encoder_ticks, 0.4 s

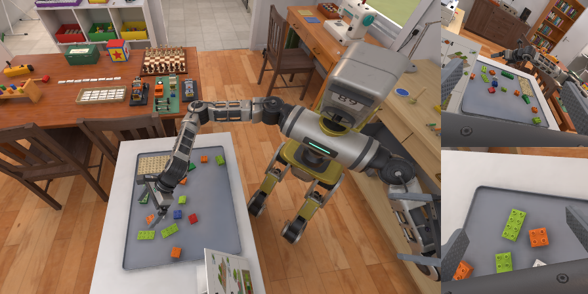R joints 77 59 -75 91 -131 65 59, 614 -376 146, 67 -20 -71, -34 -94 -7, 110. L joints 37 48 27 131 -68 78 20, 329 213 431, 49 -87 -7, -81 -49 32, 110. Torso joints 354. Base. Camera 676 -11 869, -49 -36 -79, -61 79 2
2926,2717,1199,3083,557,2790,2722,110,2472,2599,2360,3534,1271,2934,2274,110,354,0,0,2048

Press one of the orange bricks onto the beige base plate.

2942,2716,1149,3064,530,2783,2730,110,2471,2598,2360,3534,1271,2934,2274,110,355,0,0,2048
